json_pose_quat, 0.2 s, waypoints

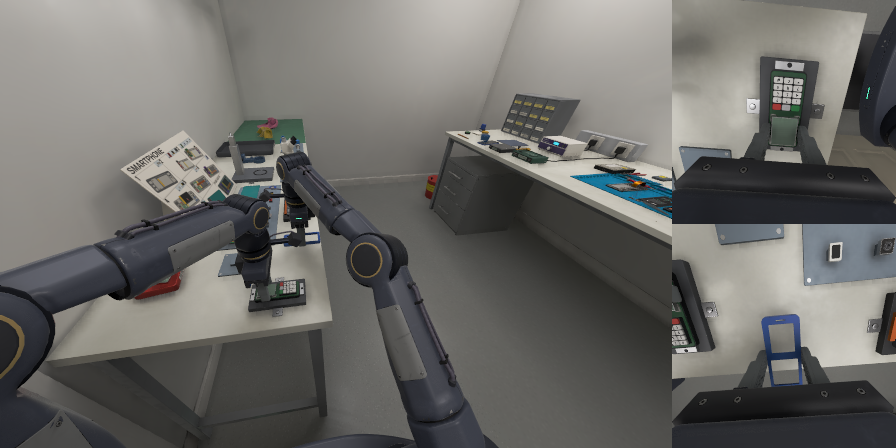R 608 -4 58, 0 0 -100, 100 -2 0, 47. L 444 95 36, 0 0 -100, -100 3 0, 39. Base. Camera 59 -15 496, 80 -14 -59, -17 -98 0
{"right": {"position": [0.608, -0.004, 0.058], "rotation": [0.000, -0.716, -0.698, 0.000], "gripper": 0.047}, "left": {"position": [0.444, 0.095, 0.036], "rotation": [0.002, -0.698, 0.716, 0.000], "gripper": 0.039}, "base": [0.000, 0.000, 0.000]}

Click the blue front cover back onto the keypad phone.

{"right": {"gripper": 0.037}, "left": {"position": [0.444, 0.095, 0.035], "rotation": [0.001, -0.697, 0.717, 0.001], "gripper": 0.046}}
